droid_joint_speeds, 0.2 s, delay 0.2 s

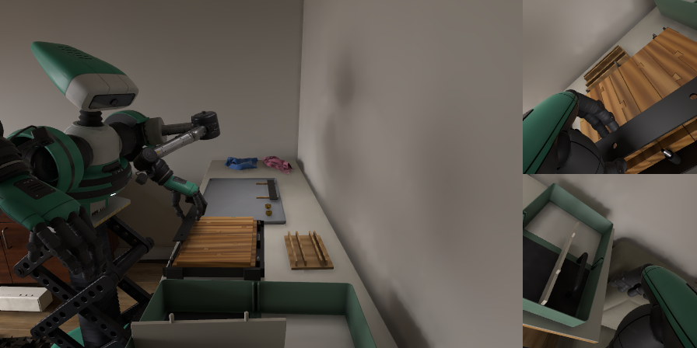R joints 17 65 44 105 71 -106 -2, 401 -523 297, -1 0 -100, 100 -2 -1, 96, tips 15 -12 123, 21 106 124, 4 106 125, -13 107 122, -28 104 102. L joints 109 15 -99 126 56 -104 119, 390 -32 139, 11 5 -99, -98 -18 -12, 32, tips 14 -23 124, 24 -69 125, 6 -70 125, -11 -43 56, -22 -42 51. Torso joints 205. Base. Camera 767 -884 566, -17 94 -30, 98 18 0

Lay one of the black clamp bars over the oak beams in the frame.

[-0.01, -0.01, 0.02, 0.00, -0.01, -0.01, -0.01, 0.00, 0.000, 0.000, 0.000, 0.000, 0.000, 0.000, 0.000, 0.000, 0.000, 0.000, 0.000, 0.000, 0.000, 0.000, 0.000, -0.04, -0.14, -0.02, -0.11, -0.03, 0.01, 0.02, 0.83, 0.000, 0.000, 0.000, 0.000, 0.000, 0.000, 0.000, 0.000, 0.000, 0.000, 0.000, 0.000, 0.000, 0.000, 0.000, 0.001, 0.000, 0.000, 0.00]
